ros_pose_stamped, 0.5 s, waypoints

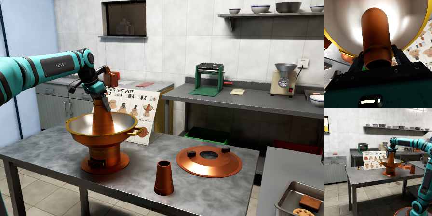R 533 291 271, 37 0 -93, -2 100 0, 75. Camera 14 -687 591, 64 72 -29, 75 -66 0
pose: {position: {x: 0.5325, y: 0.2906, z: 0.2707}, orientation: {x: -0.008, y: 0.982, z: 0.001, w: 0.188}}
gripper: {position: 0.0755}

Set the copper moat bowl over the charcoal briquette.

pose: {position: {x: 0.5317, y: 0.2897, z: 0.2629}, orientation: {x: -0.010, y: 0.982, z: 0.000, w: 0.188}}
gripper: {position: 0.0654}
